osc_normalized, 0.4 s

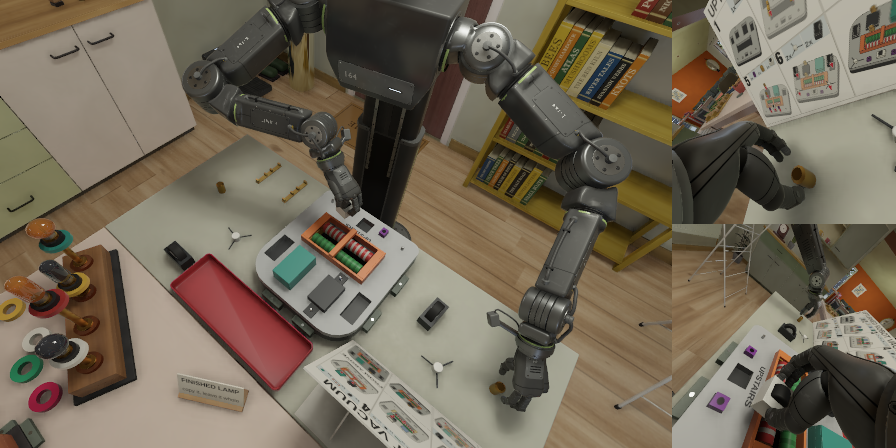R 337 50 141, 0 0 -100, 37 93 0, 31, tips 12 16 104, 20 60 105, 5 60 105, -9 35 47, -18 35 43. L 534 530 54, 0 0 -100, -92 -40 0, 40, tips 12 -13 104, 20 -66 106, 5 -66 106, -8 -33 56, -18 -33 50. Base. Camera 833 251 813, -52 -24 -82, -47 88 4

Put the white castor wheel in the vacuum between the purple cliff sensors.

[-0.114, 0.205, -0.240, 0.007, 0.006, 0.168, 0.59, 0.000, 0.000, 0.000, 0.000, 0.000, 0.000, 0.000, 0.000, 0.000, 0.000, 0.000, 0.000, 0.000, 0.000, 0.000, 0.000, 0.003, -0.002, 0.000, 0.000, 0.000, 0.01, 0.000, 0.000, 0.000, 0.000, 0.000, 0.000, 0.000, 0.000, 0.000, 0.000, 0.000, 0.000, 0.000, 0.000, 0.000, 0.000, 0.000, 0.000]
